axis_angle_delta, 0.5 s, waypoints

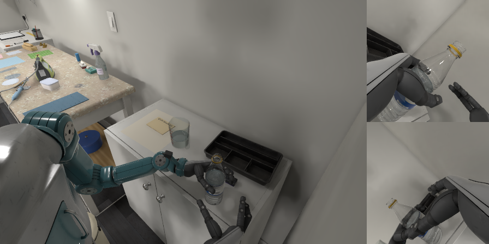R 522 138 142, 0 100 0, 100 0 0, 96, tips 15 -12 123, 21 106 124, 4 106 125. L 538 219 112, 50 -87 0, -87 -50 0, 60, tips 16 -10 124, 21 -85 125, 4 -84 125. Camera 426 -170 655, 0 80 -60, 100 -3 -3

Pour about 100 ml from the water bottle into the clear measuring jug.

right position: 0.0 0.0 0.0; thumb: 0.0 0.0 0.0
left position: 0.0 0.0 0.0; rotation: 0.96 0.28 -0.09 0.1; gripper: 4.4; thumb: 0.0 -0.7 0.0; index: 0.0 0.9 0.0; middle: 0.0 0.9 0.0
